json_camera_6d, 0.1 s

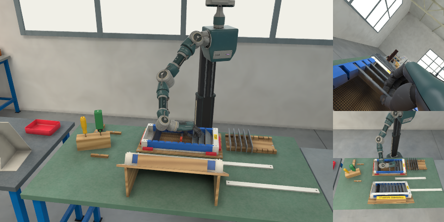R 171 148 1707, 56 73 39, 82 -55 -13, 0, tips 16 32 124, 22 45 119, 5 44 115, -12 68 121, -28 70 109. Base. Camera 926, 0 -90 -43
{"arm": {"position": [0.171, 0.148, 1.707], "rotation": [-0.115, -0.391, 0.913, 0.822, -0.554, -0.134], "gripper": 0.000, "thumb": [0.016, 0.032, 0.124], "index": [0.022, 0.045, 0.119], "middle": [0.005, 0.044, 0.115], "ring": [-0.012, 0.068, 0.121], "little": [-0.028, 0.070, 0.109]}, "base": [0.000, 0.000, 0.000]}

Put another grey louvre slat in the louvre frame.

{"arm": {"position": [0.172, 0.148, 1.707], "rotation": [-0.117, -0.389, 0.914, 0.821, -0.555, -0.131], "gripper": 0.012, "thumb": [0.012, 0.020, 0.123], "index": [0.023, 0.056, 0.124], "middle": [0.007, 0.053, 0.121], "ring": [-0.012, 0.068, 0.122], "little": [-0.028, 0.070, 0.109]}, "base": [0.000, 0.000, 0.000]}
